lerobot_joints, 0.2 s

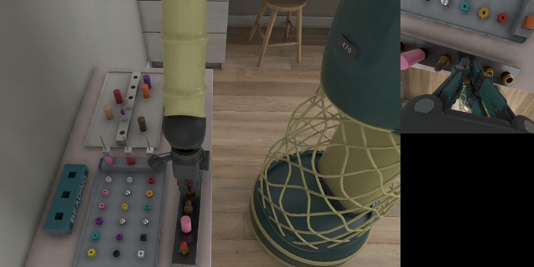R joints 127 -8 29 110 -45 -26 91, 613 71 89, -1 0 -100, -41 -91 1, 7. Torso joints 672. Camera 716 446 796, -20 -57 -79, -94 34 0
{"j1.pos": 126.7, "j2.pos": -8.0, "j3.pos": 28.9, "j4.pos": 109.9, "j5.pos": -45.0, "j6.pos": -26.3, "j7.pos": 90.6, "grip.pos": 6, "t1.pos": 671.9}

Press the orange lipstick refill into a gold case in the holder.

{"j1.pos": 125.9, "j2.pos": -8.4, "j3.pos": 28.5, "j4.pos": 109.7, "j5.pos": -45.9, "j6.pos": -25.6, "j7.pos": 91.4, "grip.pos": 0, "t1.pos": 672.3}
